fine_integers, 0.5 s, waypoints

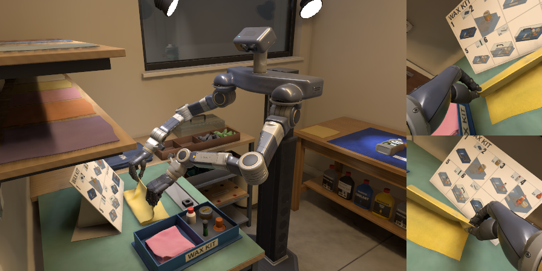R 584 -249 889, 18 13 -97, 98 0 18, 0, tips 16 39 125, 23 50 125, 6 49 126, -10 43 56, -22 42 51. L 600 -6 892, 17 -9 -98, -98 7 -18, 0, tips 13 -40 125, 25 -47 125, 7 -50 125, -10 -43 56, -22 -42 51. Base. Camera 955 988 1576, -49 -80 -35, -85 53 -3
58421,-24948,88886,21640,21993,3434,0,1586,3890,12497,2282,5031,12543,577,4909,12635,-1014,4308,5606,-2176,4156,5073,59966,-618,89161,-20832,22480,-2878,0,1339,-3989,12530,2501,-4707,12462,717,-4991,12526,-988,-4254,5566,-2181,-4197,5079,0,0,0

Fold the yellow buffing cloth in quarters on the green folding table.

56354,-25244,85699,21361,21750,3930,0,1748,6289,11543,2022,3913,12050,485,3652,11914,-1051,4267,5591,-2119,4117,5094,57745,-765,85871,-20535,22136,-3406,0,1711,-6541,11488,2031,-3802,12068,531,-4011,11992,-1000,-4277,5537,-2124,-4139,5124,-2,11,2
